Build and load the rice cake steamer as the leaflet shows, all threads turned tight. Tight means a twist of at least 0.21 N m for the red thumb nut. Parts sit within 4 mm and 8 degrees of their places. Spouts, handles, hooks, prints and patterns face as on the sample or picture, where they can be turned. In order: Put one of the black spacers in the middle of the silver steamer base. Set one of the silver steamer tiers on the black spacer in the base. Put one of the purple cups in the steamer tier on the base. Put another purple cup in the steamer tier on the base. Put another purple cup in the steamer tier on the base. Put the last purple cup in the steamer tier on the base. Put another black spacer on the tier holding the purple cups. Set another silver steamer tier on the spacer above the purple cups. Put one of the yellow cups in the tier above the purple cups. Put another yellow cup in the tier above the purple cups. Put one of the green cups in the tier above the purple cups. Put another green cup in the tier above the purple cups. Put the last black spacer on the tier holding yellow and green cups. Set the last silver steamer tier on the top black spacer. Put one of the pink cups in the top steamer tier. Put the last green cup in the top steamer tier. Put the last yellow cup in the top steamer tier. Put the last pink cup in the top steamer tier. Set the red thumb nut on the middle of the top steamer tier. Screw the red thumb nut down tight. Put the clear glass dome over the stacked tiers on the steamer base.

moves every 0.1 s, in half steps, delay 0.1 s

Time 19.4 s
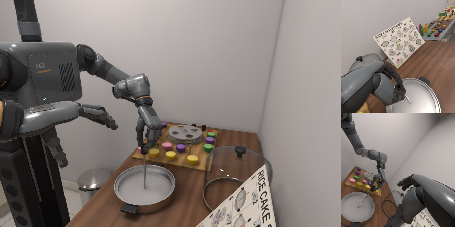C521 R455557350535587536560450562096t517487622i529606623m506607625r482607621e355577335 L479593407478596483426495567008t517471624i525437625m506456567r487459559e455570519

hold
hold
hold
L500512500
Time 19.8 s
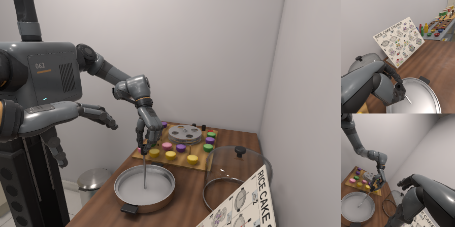C521 R455557350535587536560450562096t517487622i529606623m506607625r482607621e355577335 L479593407478596483426495567008t517471624i525437625m506456567r487459559e455570519

L500536500
L499562502
L499580502
L500588500
